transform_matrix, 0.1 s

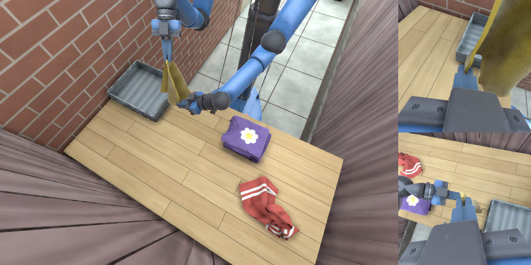R 606 -161 463, 56 25 -79, 41 -91 0, 4. L 649 -110 242, 14 -84 -53, -99 -16 0, 3. Base. Camera 1014 221 977, -35 -23 -91, -49 87 -3
right matrix: 0.716 0.411 0.564 0.606 0.326 -0.912 0.251 -0.161 0.617 0.004 -0.787 0.463; gripper: 0.004
left matrix: 0.083 -0.986 0.142 0.649 -0.522 -0.164 -0.837 -0.110 0.849 -0.005 -0.529 0.242; gripper: 0.003
base: 0.000 0.000 0.000

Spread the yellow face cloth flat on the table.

right matrix: 0.718 0.415 0.559 0.610 0.328 -0.910 0.254 -0.162 0.614 0.001 -0.789 0.460; gripper: 0.000
left matrix: 0.086 -0.987 0.139 0.652 -0.523 -0.164 -0.836 -0.111 0.848 -0.001 -0.530 0.240; gripper: 0.000
base: 0.020 -0.009 -0.002
